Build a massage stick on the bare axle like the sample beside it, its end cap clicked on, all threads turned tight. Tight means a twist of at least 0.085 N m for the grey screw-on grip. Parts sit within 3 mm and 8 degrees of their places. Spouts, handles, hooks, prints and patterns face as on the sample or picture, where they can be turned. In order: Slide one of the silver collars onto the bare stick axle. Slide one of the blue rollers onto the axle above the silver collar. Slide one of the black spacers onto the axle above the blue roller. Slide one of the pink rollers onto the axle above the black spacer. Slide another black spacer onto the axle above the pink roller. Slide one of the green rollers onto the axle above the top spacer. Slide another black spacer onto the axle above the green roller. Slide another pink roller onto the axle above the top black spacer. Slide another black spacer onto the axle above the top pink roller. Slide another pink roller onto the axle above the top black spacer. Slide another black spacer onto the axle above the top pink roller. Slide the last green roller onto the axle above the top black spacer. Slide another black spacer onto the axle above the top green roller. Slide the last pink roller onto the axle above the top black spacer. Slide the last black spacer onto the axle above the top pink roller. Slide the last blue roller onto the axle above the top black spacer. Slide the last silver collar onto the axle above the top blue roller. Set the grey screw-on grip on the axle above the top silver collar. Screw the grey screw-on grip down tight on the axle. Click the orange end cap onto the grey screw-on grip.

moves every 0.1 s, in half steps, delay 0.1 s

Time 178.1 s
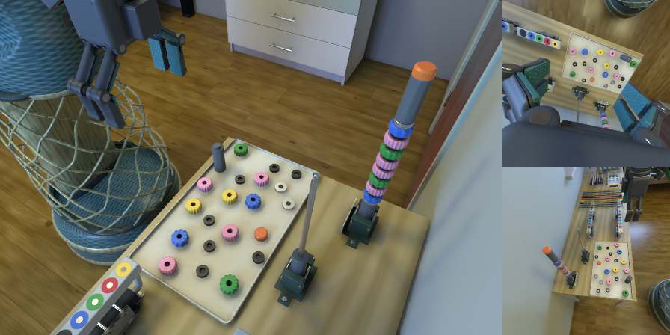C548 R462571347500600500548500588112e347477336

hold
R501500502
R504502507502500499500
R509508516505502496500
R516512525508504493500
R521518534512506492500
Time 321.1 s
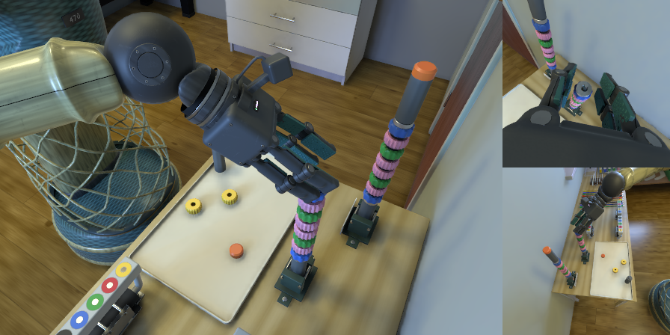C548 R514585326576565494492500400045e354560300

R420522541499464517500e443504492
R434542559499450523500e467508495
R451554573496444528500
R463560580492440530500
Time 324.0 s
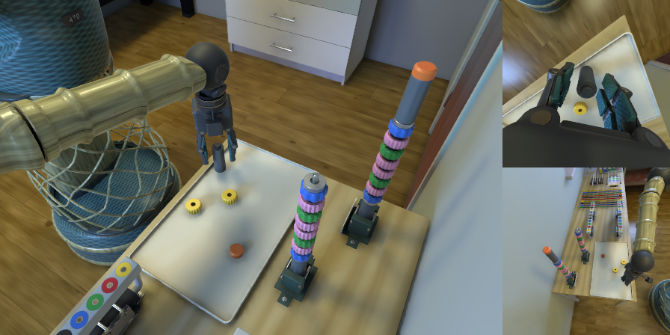C548 R476650396500600500599500516051e393570313

R501500502500500500465
hold
hold
hold
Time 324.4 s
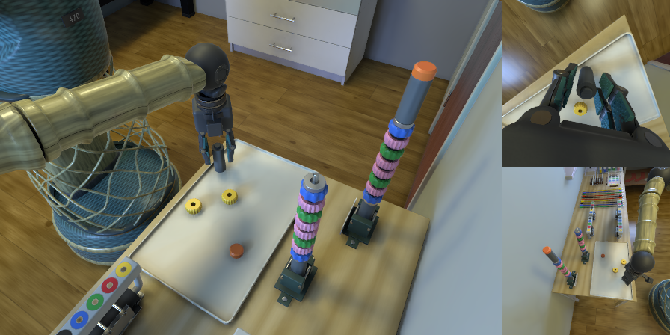C548 R476650397500600500599500516027e393570313

hold
hold
hold
hold
R501476498500498500500
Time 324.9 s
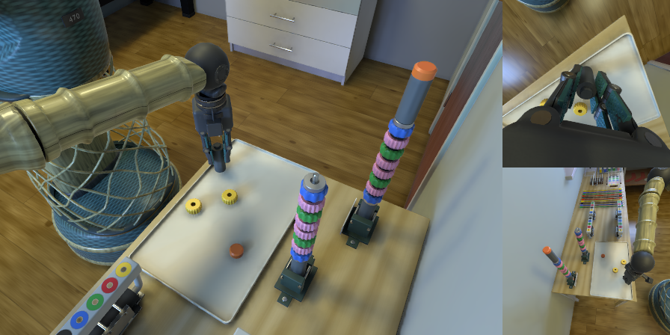C548 R476650397500600500599500516026e393570313

R504448493500496500500
R516426476500488500500
R528416460500482500500e486460494
R534414448500478500500e486462496
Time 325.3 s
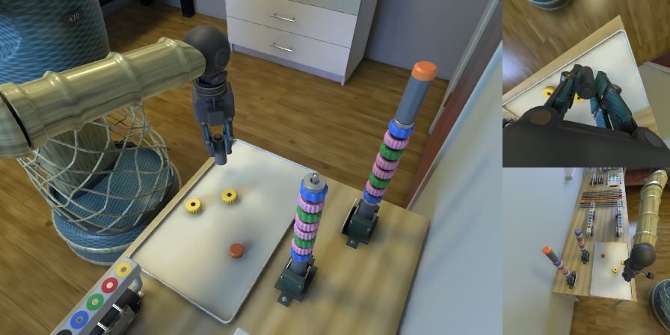C548 R480635392500600500597500524026e391563312

R537418441498476501500e489464497
R538420440498476501500e494468500
R538424440498476501500
R540424440500474500500
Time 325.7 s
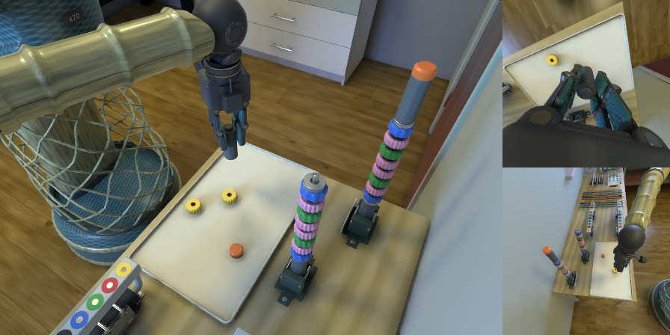C548 R488618378500600500591500541026e388555311

R540424438500474500500
R542424437498474499500
R542424439498472499500e506476507
R540424440498472501500e509478508
